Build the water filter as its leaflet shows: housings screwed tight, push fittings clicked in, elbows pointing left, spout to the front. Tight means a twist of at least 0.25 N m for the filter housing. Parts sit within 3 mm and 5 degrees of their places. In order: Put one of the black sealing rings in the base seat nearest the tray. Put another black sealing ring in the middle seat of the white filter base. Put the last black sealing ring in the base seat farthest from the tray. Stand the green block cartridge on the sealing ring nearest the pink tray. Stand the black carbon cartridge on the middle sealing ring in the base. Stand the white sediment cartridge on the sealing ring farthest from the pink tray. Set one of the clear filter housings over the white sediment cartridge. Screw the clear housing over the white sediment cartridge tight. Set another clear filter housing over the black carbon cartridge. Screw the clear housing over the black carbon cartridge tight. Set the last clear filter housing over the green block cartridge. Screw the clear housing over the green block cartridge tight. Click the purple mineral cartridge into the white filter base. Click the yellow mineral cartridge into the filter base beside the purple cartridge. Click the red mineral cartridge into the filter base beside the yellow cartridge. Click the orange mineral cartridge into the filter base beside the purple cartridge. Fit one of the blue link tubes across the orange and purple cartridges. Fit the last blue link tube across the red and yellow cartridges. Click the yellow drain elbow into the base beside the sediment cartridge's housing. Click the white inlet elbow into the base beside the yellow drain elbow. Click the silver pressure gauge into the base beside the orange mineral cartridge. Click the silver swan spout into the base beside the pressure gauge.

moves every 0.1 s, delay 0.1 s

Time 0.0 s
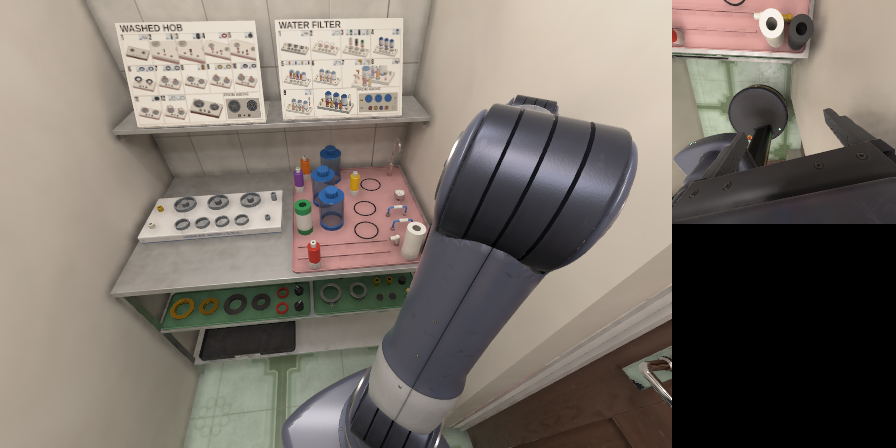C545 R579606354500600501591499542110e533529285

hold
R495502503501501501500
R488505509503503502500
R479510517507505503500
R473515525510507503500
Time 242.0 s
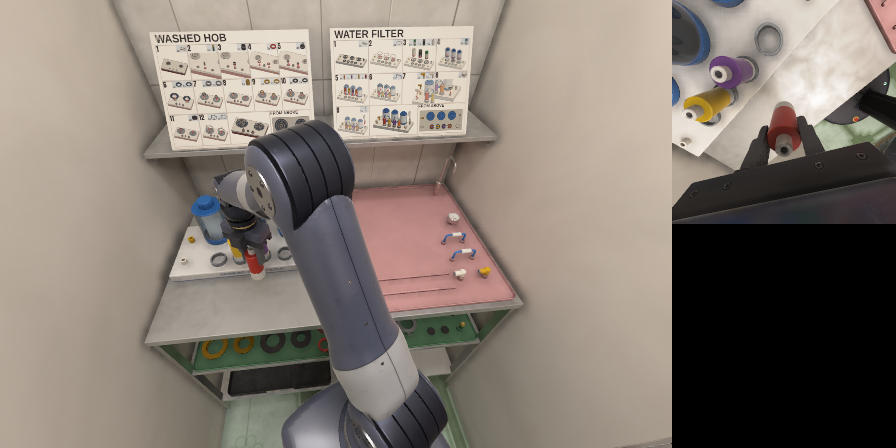C545 R443646361498600496593500462039e490543308

R449496510
R451497515
R457499524502500500500
R464502531503500500500
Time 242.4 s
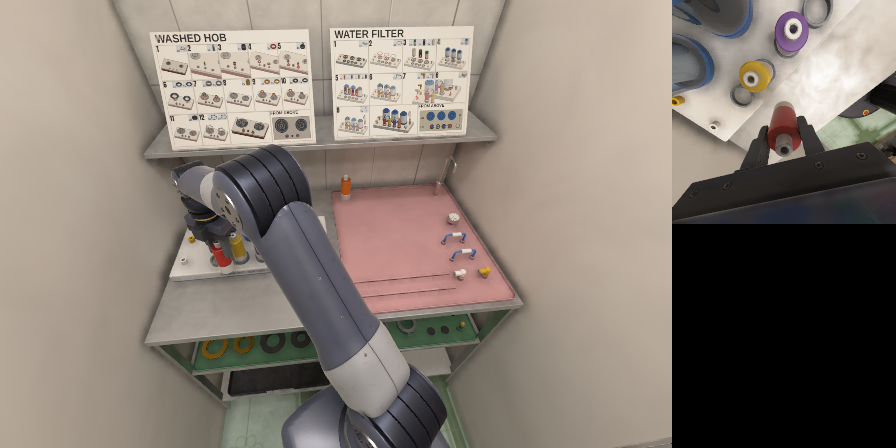C545 R421644366498600495593500462039e477554314

R475507532504500499500
R486512527504500499500
R494513517
R499511508
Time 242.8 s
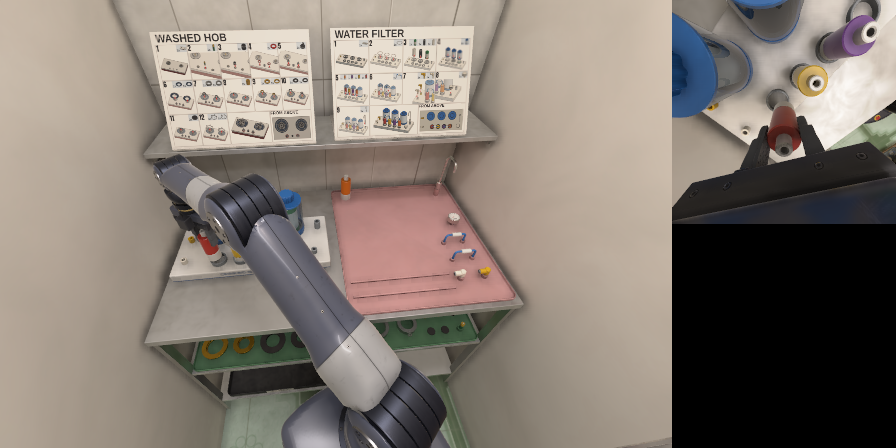C545 R409648379500600499593500462039e468570322

R501505502
hold
R501498500
R501499500
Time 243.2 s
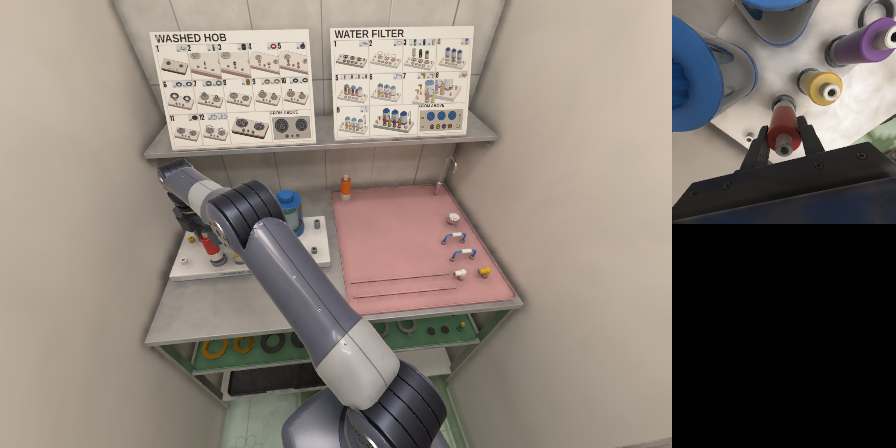C545 R408651381500600500593500462039e467573324

hold
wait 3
R502498500
R503497499
hold
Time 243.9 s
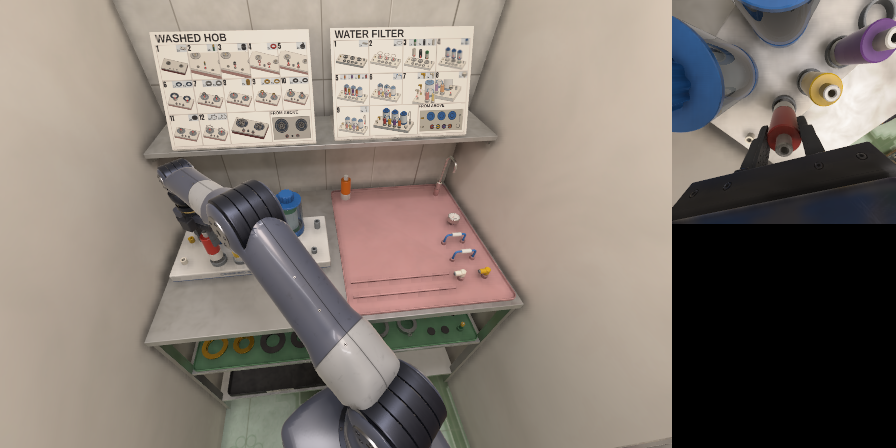C545 R408651381500600500593500462039e467573324

hold
hold
R501504500
R501509501
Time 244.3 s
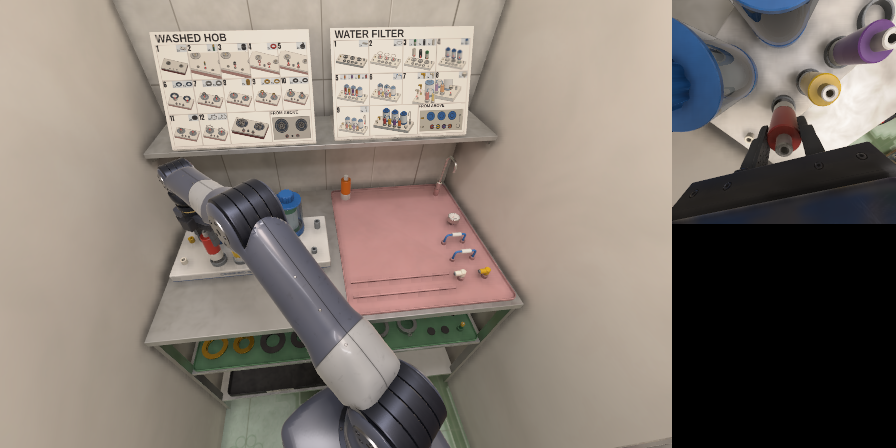C545 R408651381499600500593500462039e467573324

R501510500
R501509500
R501508499
R502508500
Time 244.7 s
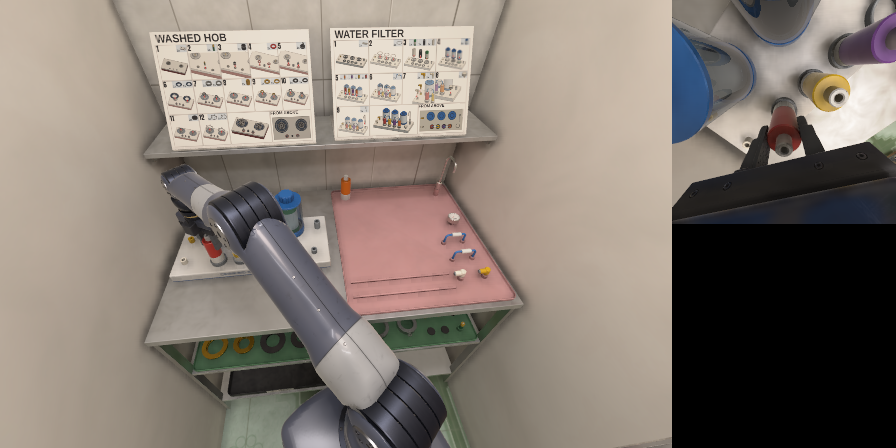C545 R408656382500600500593500462039e466574324

R502507500
R501506500
R501506500
R501505500
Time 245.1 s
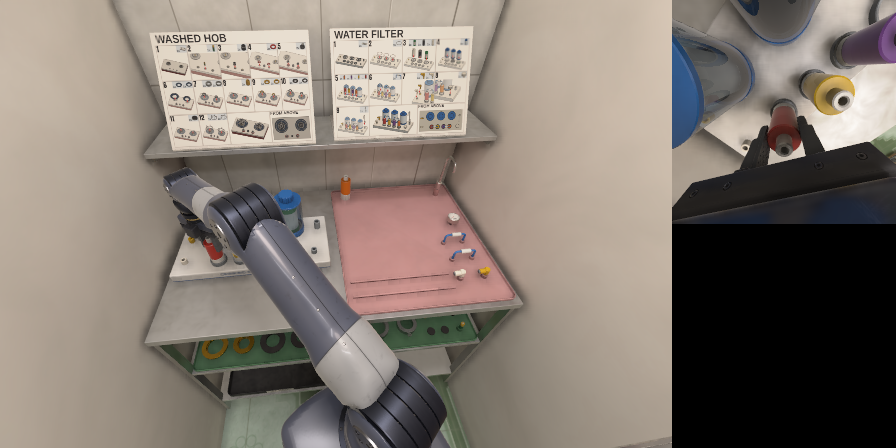C545 R408657382499600500593501462039e466575325

R501501499
R501497499
R501496499
hold
hold
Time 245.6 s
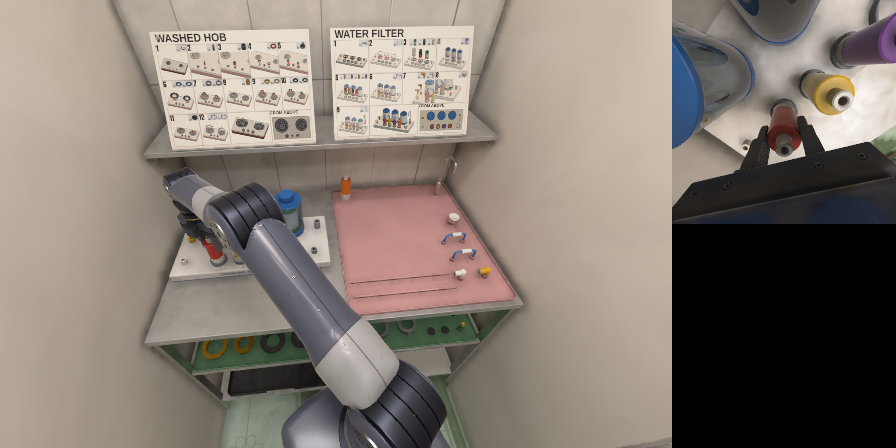C545 R408657382499600500593501462039e466574324

R501496500500500500517
hold
hold
hold
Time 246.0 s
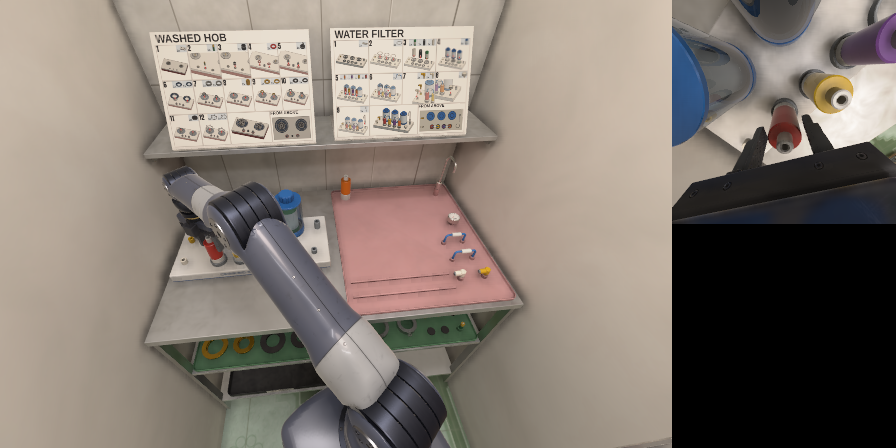C545 R408656382499600500593501462056e466574324

hold
hold
R501492499500500500504
R501484499
R501479499
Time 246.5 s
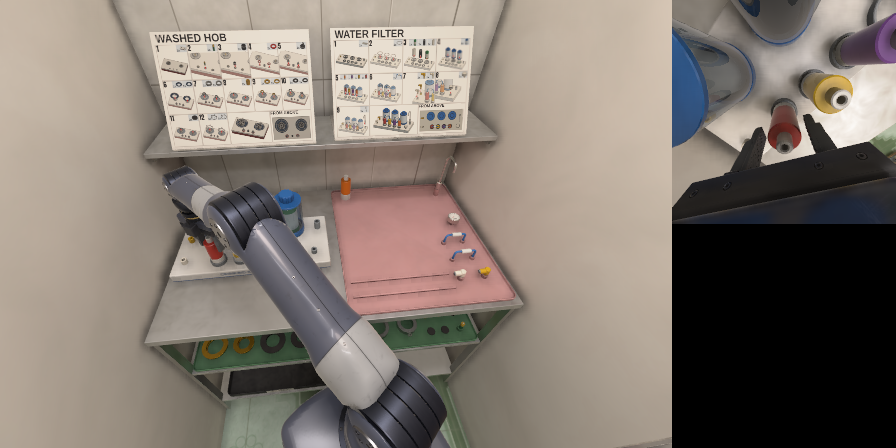C545 R408656382500600500593500462060e466574324

R502480500
R502479500
R501478500
R501471499
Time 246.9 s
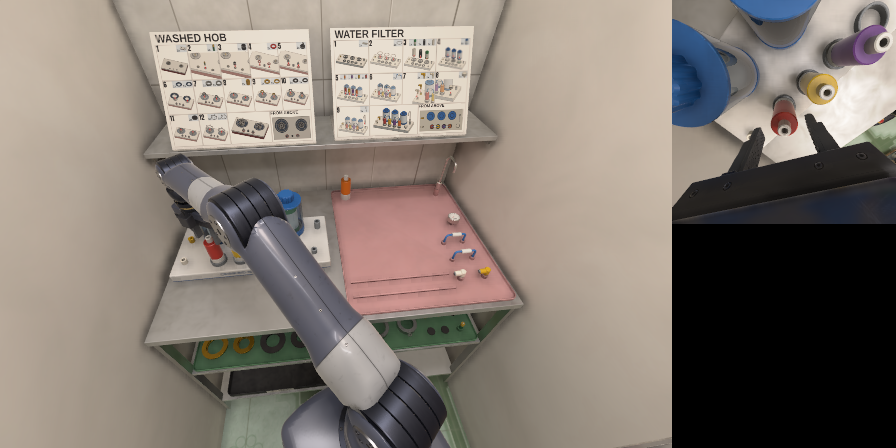C545 R408647382499600500593501462060e467571323

R504465500501500500500
R514466506503499499500
R525471512504497498500
R537479519506496497500
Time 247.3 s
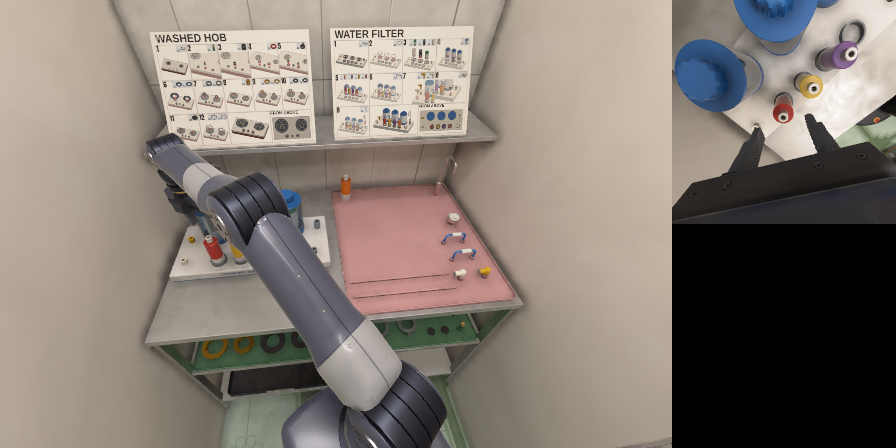C545 R410634383500600502593501463060e470567322

R544486523508495497500
R549489525510494497500
R550490525510494497500
R549491525510494497500
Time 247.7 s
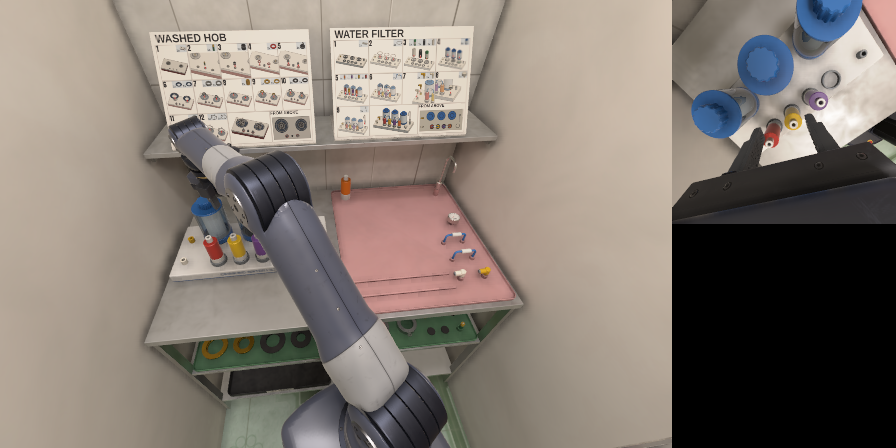C545 R428627392504599514595501470060e480557320

R549491525510494497500
R549491524510495498500
R549492525510495498500
R548494525510495498500
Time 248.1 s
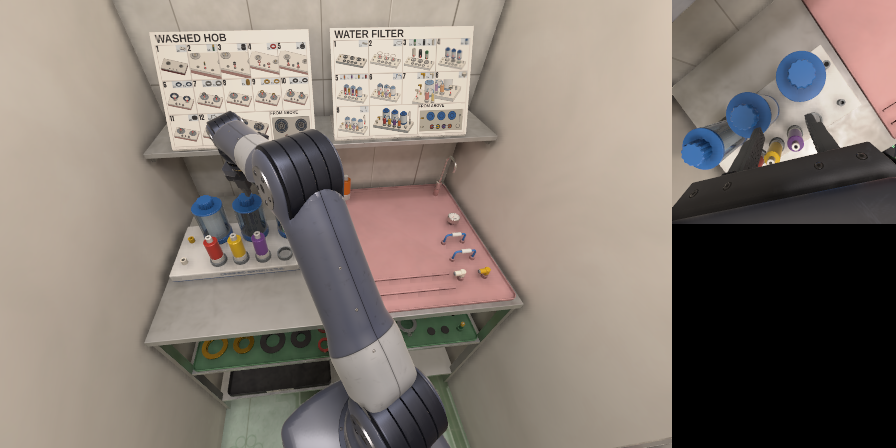C545 R449623403506596529598501478060e491548317

R547497525510494498500
R547501525510494498500
R547505526511494498500
R545512526511494499500
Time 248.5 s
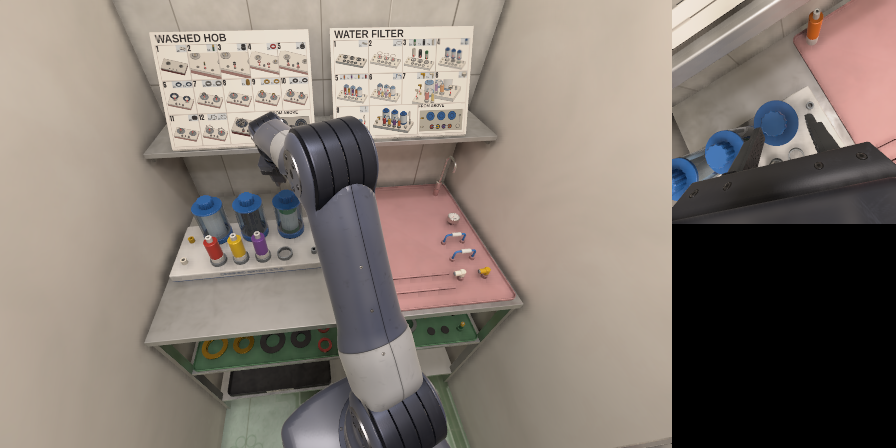C545 R470622415505590543599500487060e501544316

R543516526511494499500
R540521526510494500500
R537524527509494500500
R534527529509494500500
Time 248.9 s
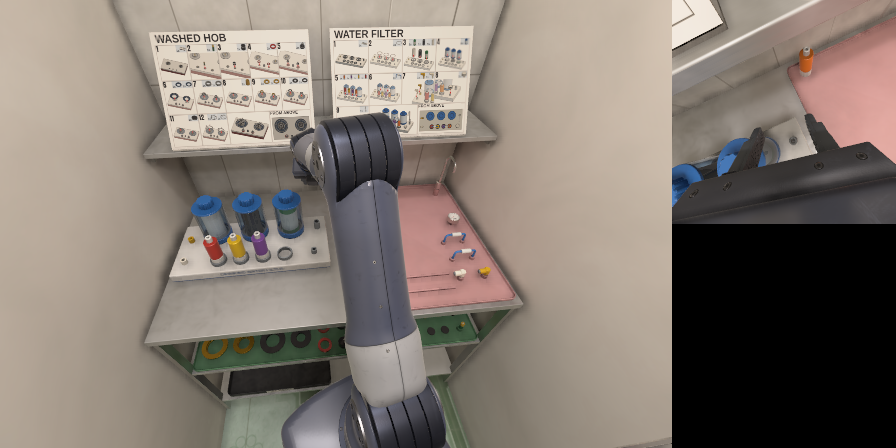C545 R489629427502582557600500497060e508544320

R531527531509494500500
R529526534508495500500
R527523537506495501500
R525521540505495501500
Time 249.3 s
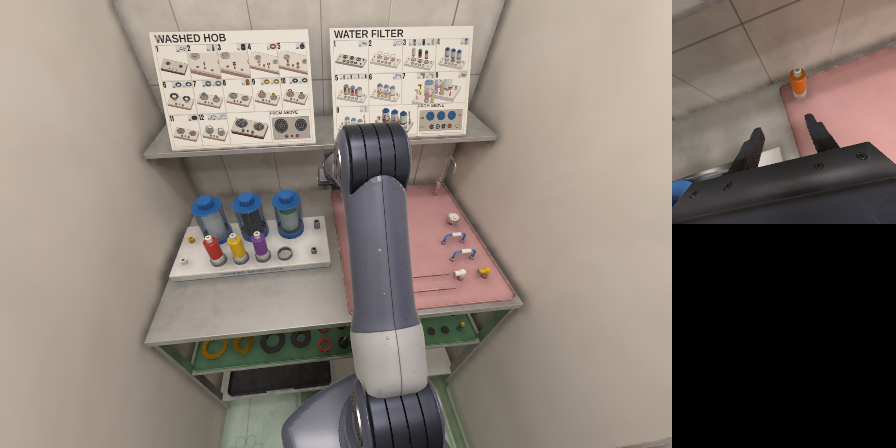C545 R503641440497574567600500505060e514552331

R522518541504495500500
R516515536502496500500
R510513529501497501500
R504511521
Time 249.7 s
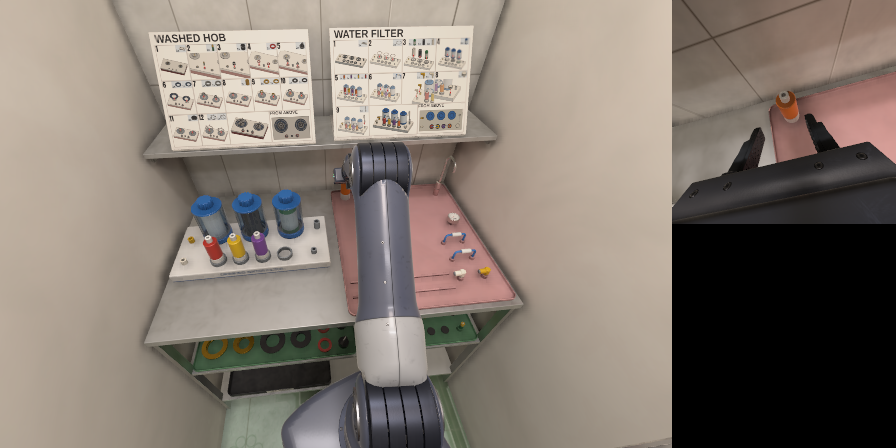C545 R513649458492571570599499512060e520566343

R501508512
R499503505
hold
hold
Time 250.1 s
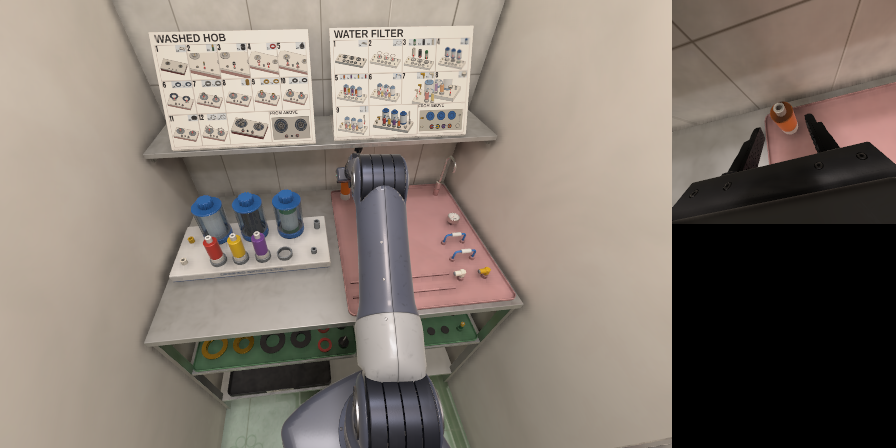C545 R514653464490570570599500514060e521574348

hold
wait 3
R499499499
hold
hold
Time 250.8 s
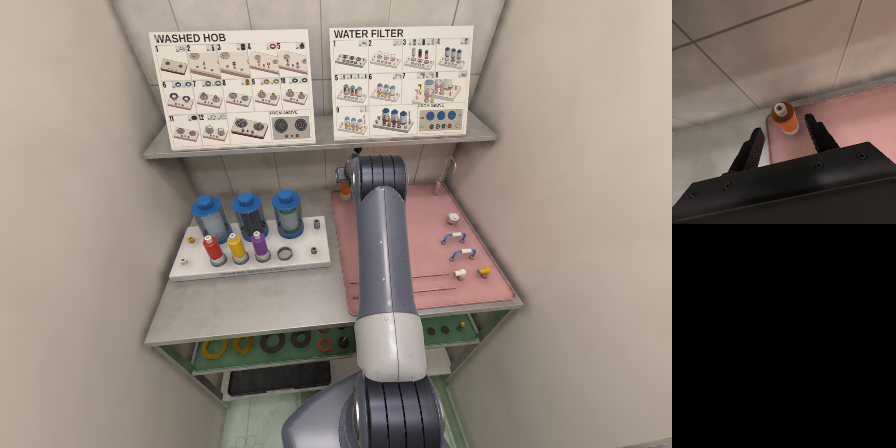C545 R514653464490570571599500514060e521574348

hold
R499507506
R498515514
R497522520
R497521521
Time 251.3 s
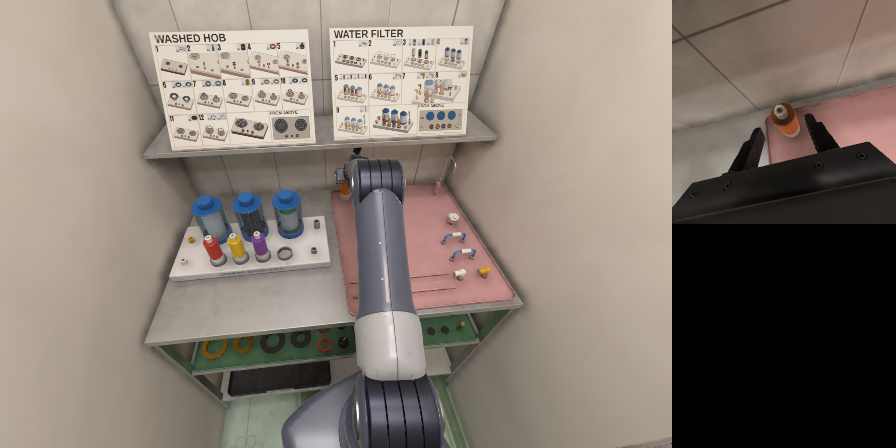C545 R513657467490570570599500514060e521578350

R498517517
R499510511
R500504505
hold
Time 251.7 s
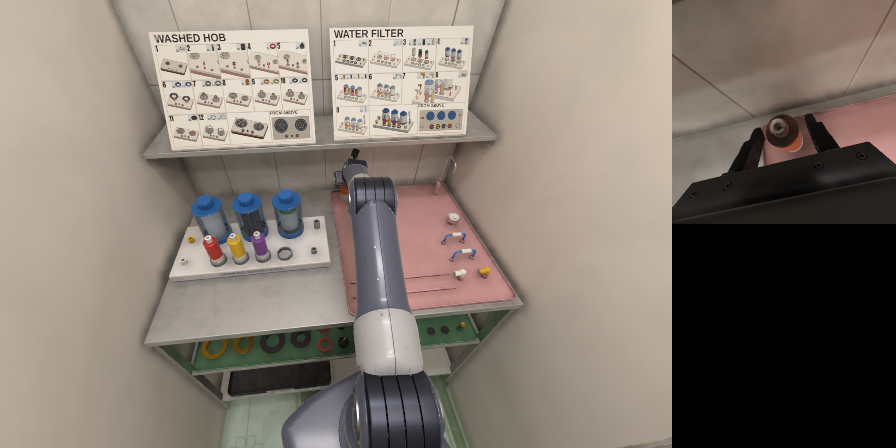C545 R512665475490570570599500514060e520592355

R500499499
hold
hold
R500499499500500500469
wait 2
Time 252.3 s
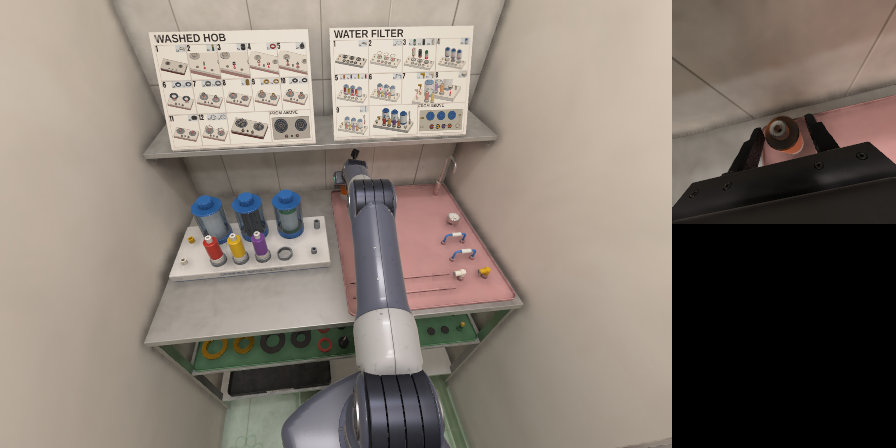C545 R512665476490570570599500514060e520592356

hold
hold
hold
hold
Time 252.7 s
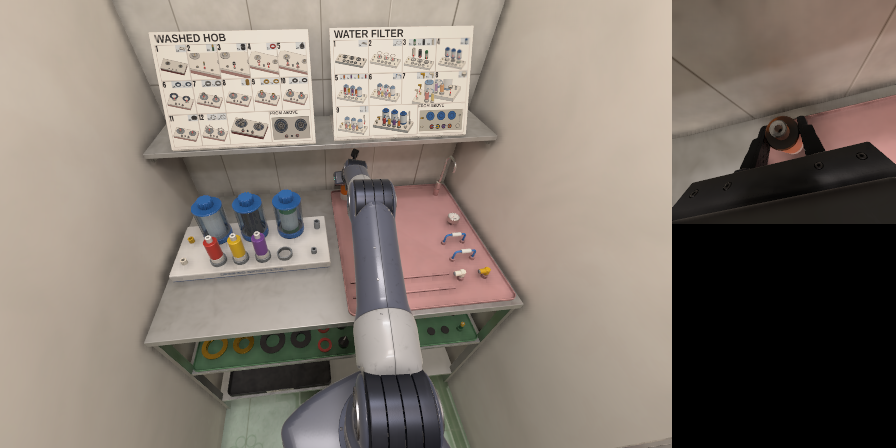C545 R512665476490570570599500514039e520592356

hold
R500493498
R500486494
R499483483501500500500
R497484471502501500500
